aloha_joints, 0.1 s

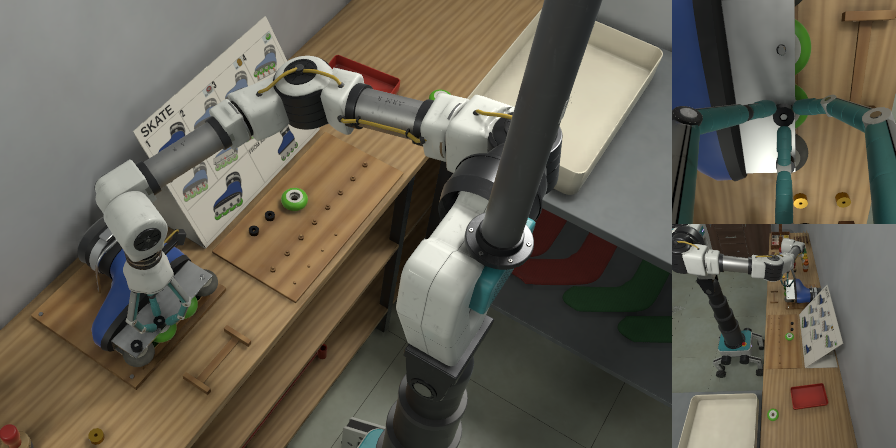R joints 80 2 -98 70 -97 79 101, 498 149 95, 0 0 -100, -84 54 0, 20, tips 0 -16 200, 14 9 199, -15 9 199. Torso joints 444. Base. Camera -178 689 1487, 30 -52 -80, -84 -55 4
[1.396, 0.042, -1.707, 1.218, -1.697, 1.376, 1.767, 0.12, 0.000, -0.016, 0.200, 0.014, 0.009, 0.199, -0.015, 0.009, 0.199, 0.444, 0.000, 0.000, 0.000]

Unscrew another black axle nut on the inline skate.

[1.396, 0.043, -1.707, 1.219, -1.697, 1.376, 1.767, 0.02, 0.000, -0.008, 0.197, 0.007, 0.004, 0.197, -0.006, 0.004, 0.197, 0.444, 0.000, 0.000, 0.000]
